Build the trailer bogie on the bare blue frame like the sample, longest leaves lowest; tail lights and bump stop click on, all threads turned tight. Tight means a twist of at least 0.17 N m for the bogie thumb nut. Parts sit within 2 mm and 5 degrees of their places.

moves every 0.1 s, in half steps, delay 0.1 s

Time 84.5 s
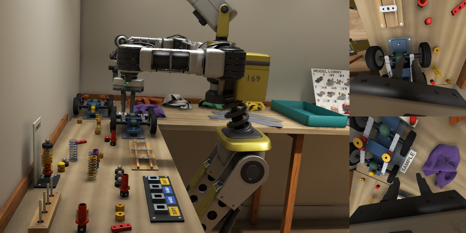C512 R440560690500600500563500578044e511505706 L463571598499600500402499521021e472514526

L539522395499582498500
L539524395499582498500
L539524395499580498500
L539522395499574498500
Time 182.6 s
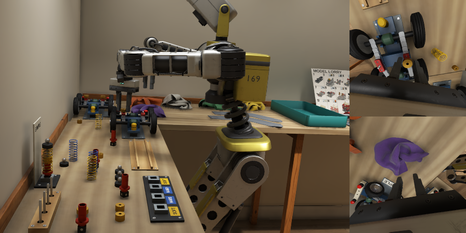C512 R475559698500600500585500447029e544520711 L456573616500600500400500507030e475519547

L500500500500384500500
L500500500498384501500
L500500500498384501500
L500500500500384500500
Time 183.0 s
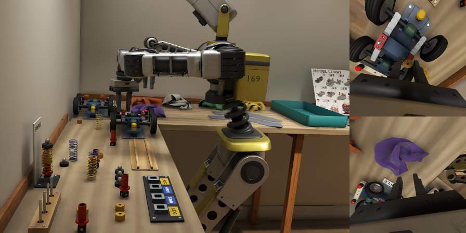C512 R475559698500600500585500447029e544520711 L456574616500600499430499428030e475520547

L500498500500382500500
L500500500500382500500
L500500500501384502500
L500500500498384501500
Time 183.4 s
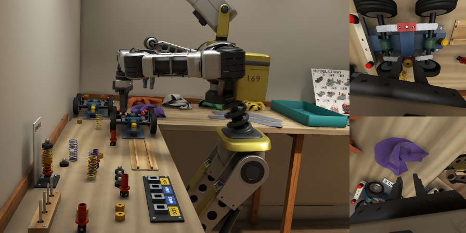C512 R475560698500600500585500447029e544520711 L456574616500600500511500401030e475521547

L500500500500384500500e501510504
L500500500500392500500
L499500498500432500500
L500500500500476500500
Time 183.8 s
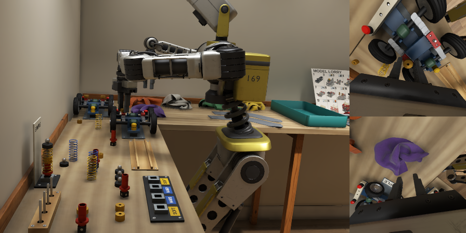C512 R475559698500600500585500447029e544520711 L456574616500600500575500434030e475522547

L501500502500496500500
hold
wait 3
L500502500
hold
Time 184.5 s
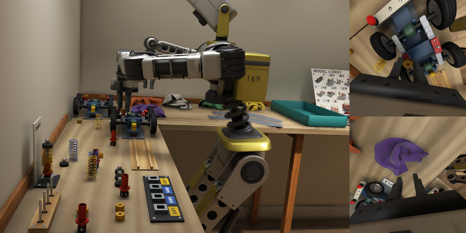C512 R475560698500600500585500447029e544520711 L456573616500600500582500442030e475522547

hold
hold
L500500500500546500470
L500500500500594500500
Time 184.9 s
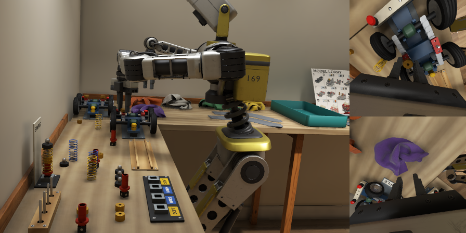C512 R475559698500600500585500447029e544520711 L456574616500600500579500439030e475522547

L500500500500612500500
L500500500500612500500
L500500500500612500500
L500500500500612500500
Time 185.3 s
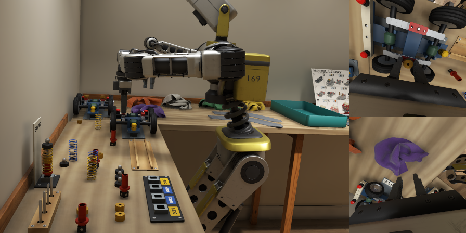C512 R475559698500600500585500447029e544520711 L456574616500600499509499400026e475521547

L500500500502612499500
L500500500502614499500
L500500500500614500500
L500500500500612500500
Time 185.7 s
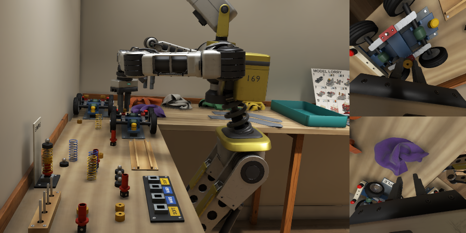C512 R475559698500600500585500447029e544520711 L456574616500600500424500435023e475519547

L500500500500612500500
L500500500500612500500
L500500500499612498500
L500500500499614498500e501504502
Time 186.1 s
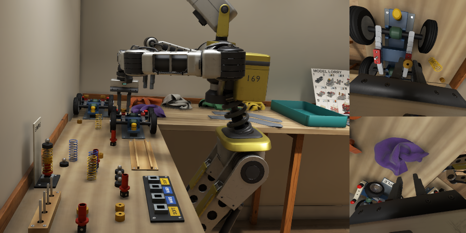C512 R475559698500600500585500447029e544520711 L456574616500600500400500503023e475518547

L500498500500614500500
L500498500502612499500
L500498500499612498500
L498498501499612498500
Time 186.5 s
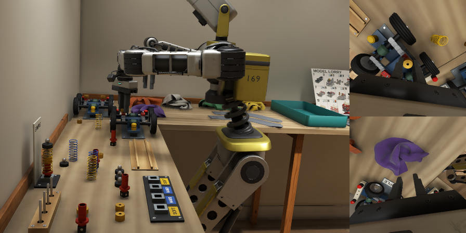C512 R475559698500600500585500447029e544520711 L456574616500600500445500583023e475518547

L498498501499612498500
L498498501500612500500
L498498501500614500500
L498498501500606500500
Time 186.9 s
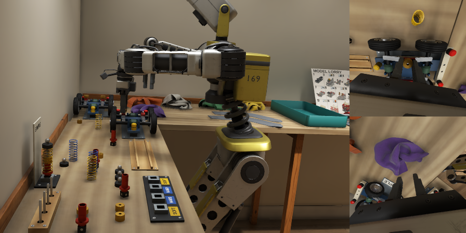C512 R475559698500600500585500447029e544520711 L456574616500600500525500597023e475517547

L498498501500566500500
L498498501500524500500
hold
hold
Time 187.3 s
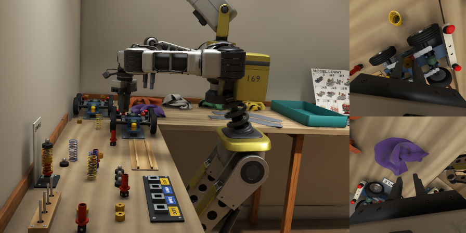C512 R475559698500600500585500447029e544520711 L456574616500600500553500585023e475517547

L498498501500542500500
L498498501500580500500
L498498501500560500500
L500498500500522500500
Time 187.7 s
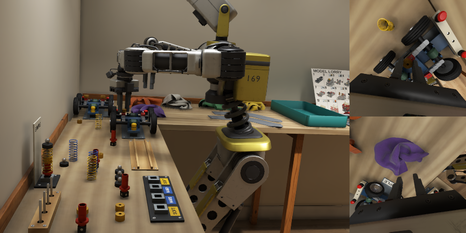C512 R475559698500600500585500447029e544520711 L456574616500600500578500562024e475517547

hold
hold
L500498500500500500511
hold
hold
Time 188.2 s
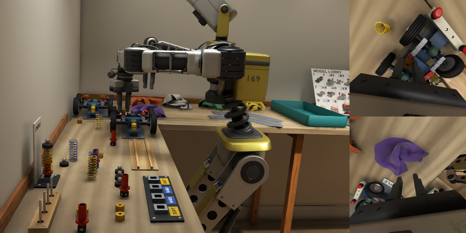C512 R475559698500600500585500447029e544520711 L456574616500600500581500559034e475516547

hold
L502488499
L502466496
L501462470500496500500
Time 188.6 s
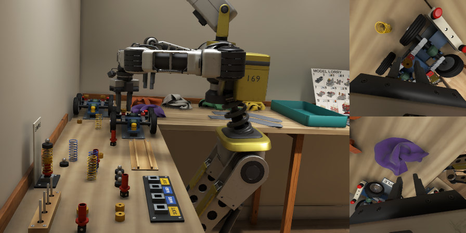C512 R475560698500600500585500447029e544520711 L456572616500600500581500559034e474515546

L501478431500488500500
L501494397500478500500
L503502381500474500500
L504506375499470498500e504512375
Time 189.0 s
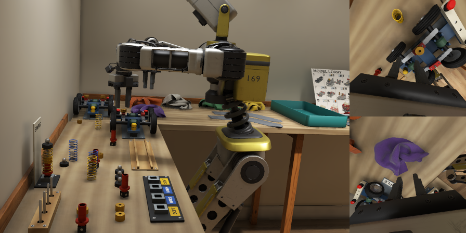C512 R475560698500600500585500447029e544520711 L456567600499600500574500568034e472513526

L504508375499468498500
L502506374499466498500
L504506373499464498500
L505506374500462500500
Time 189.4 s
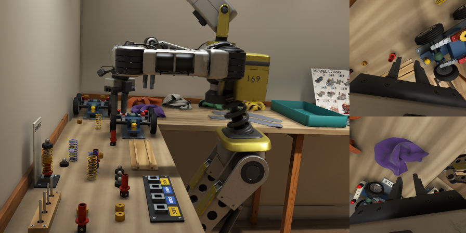C512 R475560698500600500585500447029e544520711 L457568576499600500558501582034e475515506

L505506374500462500500
L504506375499460498500
L504506375499460498500
L504506375499460498500
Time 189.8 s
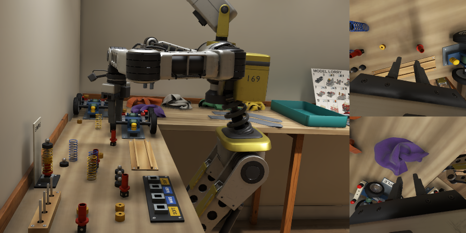C512 R475559698500600500585500447029e544520711 L458570545500600500528500596034e490516477

L504506375500458500500
L502506374500458500500
L502506374500458500500
L504504375499460498500e576490456
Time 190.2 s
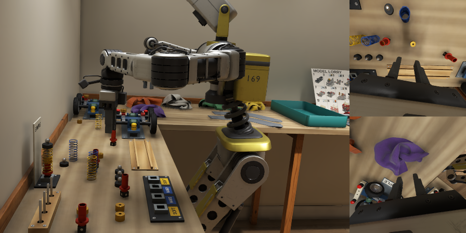C512 R475559698500600500585500447029e544520711 L458571521500600500501500600034e504516465

L504504375499460498500
L502504377498460501500
L504506375498460501500
L504506375500462500500
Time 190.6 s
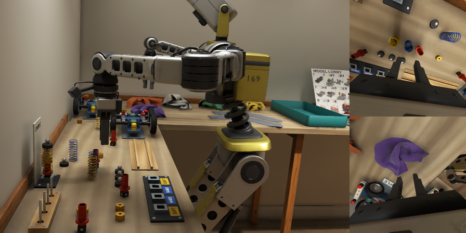C512 R475559698500600500585500447029e544520711 L459572493500600500470500596034e521515456

L504506375500464500500
L502508377499466498500
L502514377497468500500
L504520378498470501500
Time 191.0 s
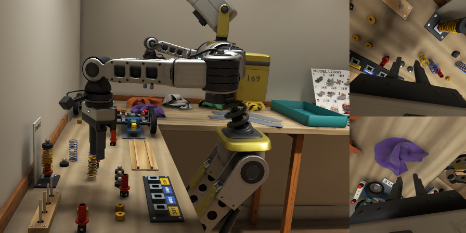C512 R475559698500600500585500447029e544520711 L460573466500600500445500584034e530515454

L504526378498472501500
L503530390500476500500
L501532409500482500500
L499532438497488500500e477502504
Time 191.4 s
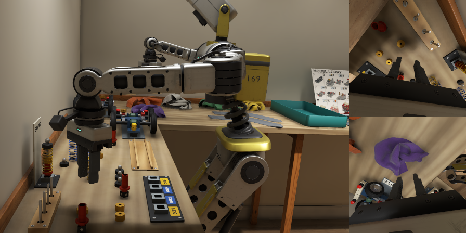C512 R475559698500600500585500447029e544520711 L460579440500600501429500570034e531516453

L498532470
L498524491498498501500
L498514501
L498504501
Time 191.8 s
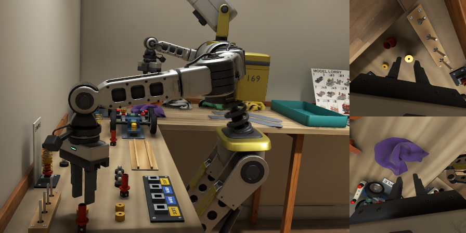C512 R475560698500600500585500447029e544520711 L461585431500600500425500566034e528517454

hold
hold
hold
L500516503
L498530507
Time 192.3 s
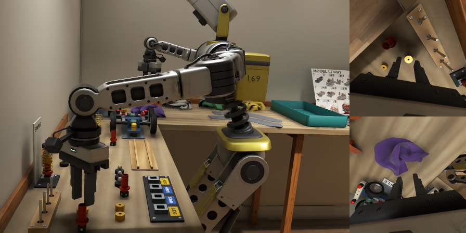C512 R475560698500600500585500447029e544520711 L460586431500600500425500566034e528517454

L498536507
L500532503
L500520500
hold
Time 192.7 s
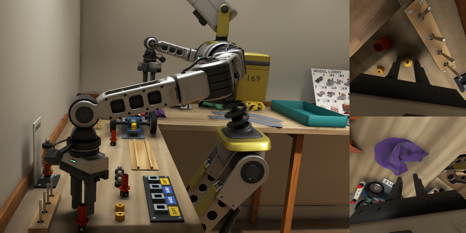C512 R475559698500600500585500447029e544520711 L460593432500600500424500566034e526519455

L500500500
hold
L500500500500500500466
hold
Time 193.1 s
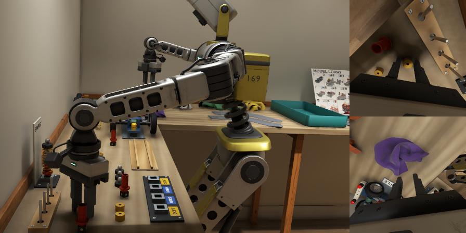C512 R475559698500600500585500447029e544520711 L460593432500600500425500566029e526519455

hold
hold
L500496500
L501480507500498500500
L503462519500494500500
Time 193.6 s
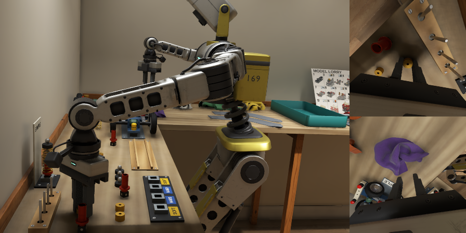C512 R475559698500600500585500447029e544520711 L460593433500600500424500565024e526519455

L504454547500484500500
L504454575500472500500
L508454596502462499500
L511452604502456499500
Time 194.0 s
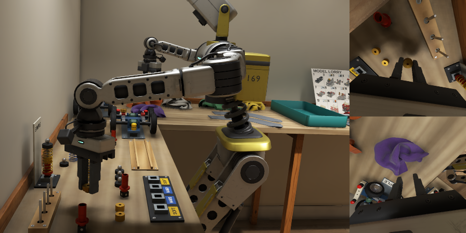C512 R475560698500600500585500447029e544520711 L461582448500600499413500550024e533516453

L509452608500450500500
L509458611502446499500
L510472616503440500500
L509486618503436500500
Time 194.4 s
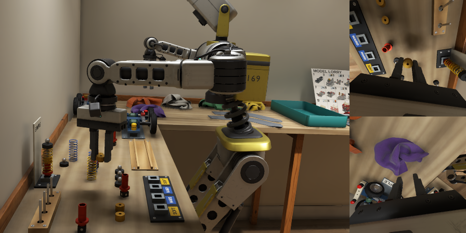C512 R475559698500600500585500447029e544520711 L464573472500600500401500512024e533515453

L511492620500432500500e466498506
L511494620500430500500e454496511
L509494618502428499500
L509494618502426499500
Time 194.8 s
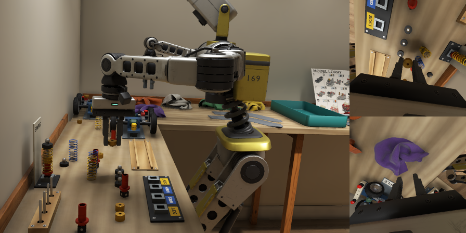C512 R475560698500600500585500447029e544520711 L466572495500600499405499468024e527515454

L509494618500424500500
L509494618501422502500
L509494618501422502500
L511494620502422499500e410500558
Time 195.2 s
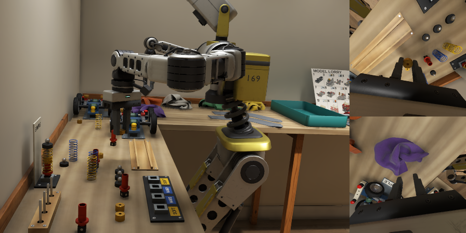C512 R475559698500600500585500447029e544520711 L468570521500600500438499422024e511516460

L511494620502422499500e410494570
L509492618500422500500e413500580
L509492618500422500500e418504589
L509494618501424502500e426500598
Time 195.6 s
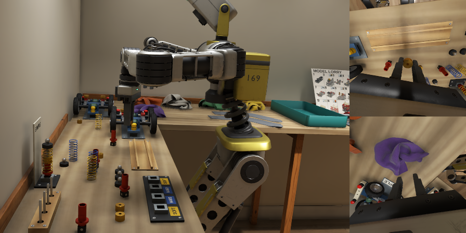C512 R475559698500600500585500447029e544520711 L470569547500600499490499400024e492516475

L509494618501426502500
L509492618501428502500
L509492618500432500500
L509492618500434500500
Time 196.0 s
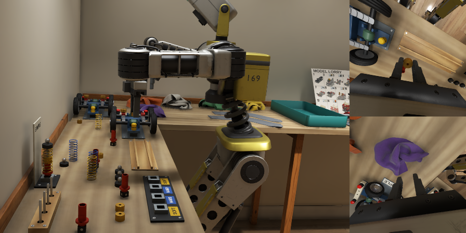C512 R475559698500600500585500447029e544520711 L472567573500600499543499410024e477516498

L511494620501438502500
L511494620501442502500
L511494617501446502500
L510494613503450500500
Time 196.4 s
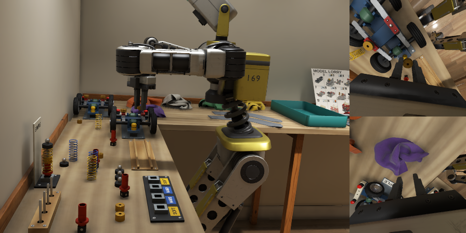C512 R475559698500600500585500447029e544520711 L475566599500600499578499438024e472515524

L508498598503460500500
L506506577501470502500
L501518544501484502500
L499524517500494500500
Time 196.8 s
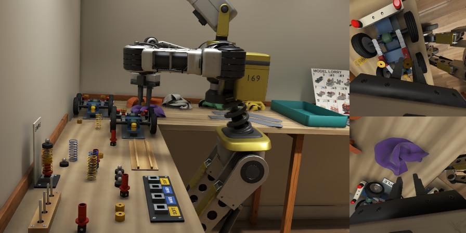C512 R475560698500600500585500447029e544520711 L477567618500600500592500461024e474515545

L500518503
L500508500
hold
hold
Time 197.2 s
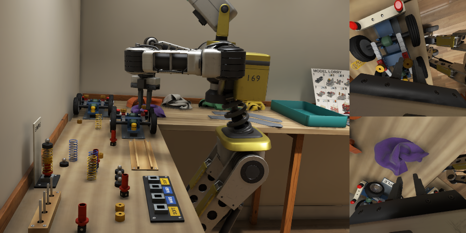C512 R475559698500600500585500447029e544520711 L477570619500600500593500462024e475516548

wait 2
L497502500
L494504500503500500500
L494506500
L497508500
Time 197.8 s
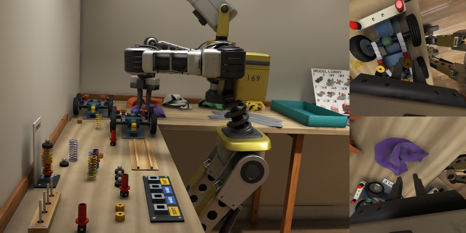C512 R475560698500600500585500447029e544520711 L476570619500600500593500462024e475517547

L500510500
L500512500
L500512500
L500512500
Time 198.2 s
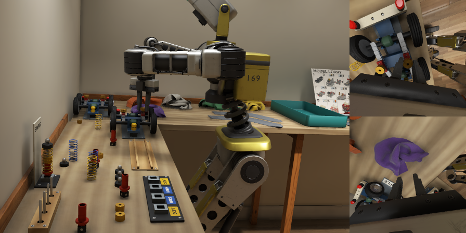C512 R475559698500600500585500447029e544520711 L476572619500600501593500462024e475518547

hold
L500508500500508500500
L500508500498550501500
L500508500498594501500
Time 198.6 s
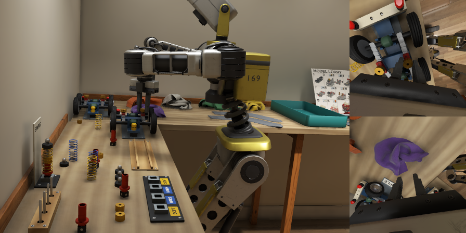C512 R475559697500600500585500447029e544520711 L476573619500600501592500460024e475518547

L500508500500614500500
L500508500500618500500
L500508500500620500500
L500506500500620500500
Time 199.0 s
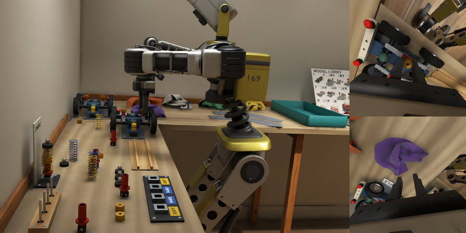C512 R475559698500600500585500447029e544520711 L475573619500600500528500404024e475517547

L500506500500620500500
L500506500500620500500
L500506500500620500500
L500506500500620500500
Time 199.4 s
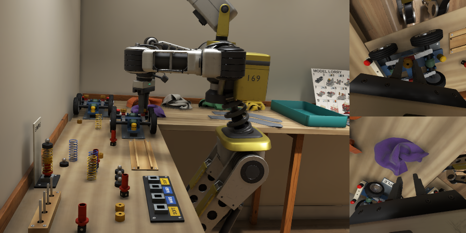C512 R475559698500600500585500447029e544520711 L476573619500600500443500418024e475516547

L500506500501620502500
L500506500501620502500
L500506500500618500500
L500506500500618500500
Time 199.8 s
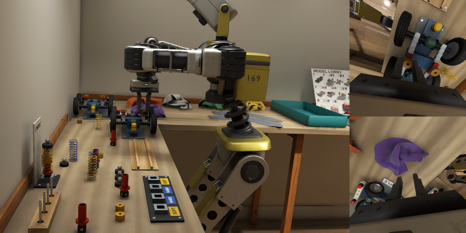C512 R475559698500600500585500447029e544520711 L476573619500600501402500482024e475515547

L500506500500620500500
L500506500498620501500
L500506500498620501500
L500506500500620500500
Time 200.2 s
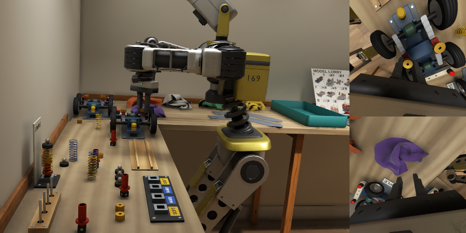C512 R475559698500600500585500447029e544520711 L476573619500600500431500572024e475514547

L500506500500620500500
L500506500500620500500
L500506500500620500500
L498506501500620500500
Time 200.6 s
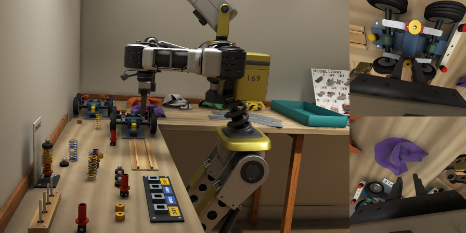C512 R475559698500600500585500447029e544520711 L476573619500600500502500600024e475514547

L498506501500620500500
L498506501500620500500
L498506501500620500500
L498506501501610502500
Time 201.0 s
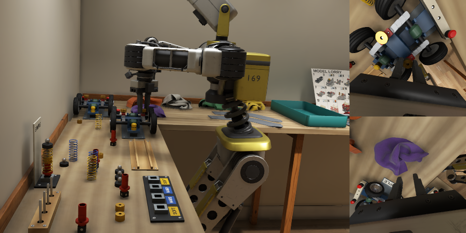C512 R475559697500600500585500447029e544520711 L476573619500600500579500562024e475514547

L498506501500570500500
L498506501500526500500
hold
hold
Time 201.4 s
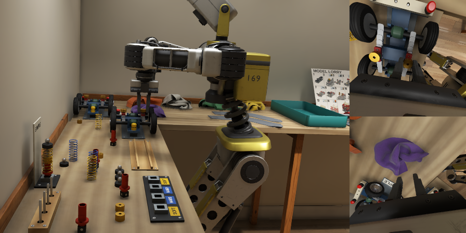C512 R475559697500600500585500447029e544520711 L476573619500600500599500513024e475514547

L498506501500450500510e500510500
L498506501500400500506
L498506501500382500500
L501500502500382500500
